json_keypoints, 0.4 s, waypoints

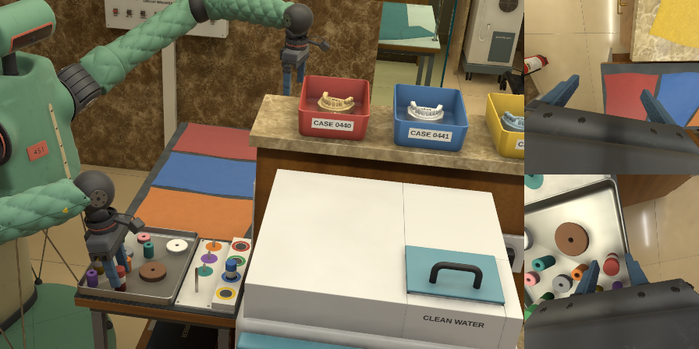R 634 -383 46, 20 5 -98, 24 -97 0, 46. L 699 501 184, 0 0 -100, 0 -100 0, 110. Base. Camera 1360 -1414 998, -32 81 -49, 92 39 4
{"right": {"points": [609.1, -389.0, 163.5, 625.7, -351.0, 46.1, 641.3, -415.3, 46.2]}, "left": {"points": [699.4, 500.8, 303.9, 699.2, 435.8, 183.8, 699.2, 565.8, 183.9]}, "base": [0.0, 0.0, 0.000]}

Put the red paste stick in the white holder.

{"right": {"points": [608.7, -388.3, 163.6, 626.2, -353.3, 46.2, 640.4, -411.9, 46.3]}, "left": {"points": [699.3, 500.6, 304.0, 699.1, 435.7, 183.9, 699.2, 565.7, 184.0]}, "base": [0.0, -0.1, 0.000]}
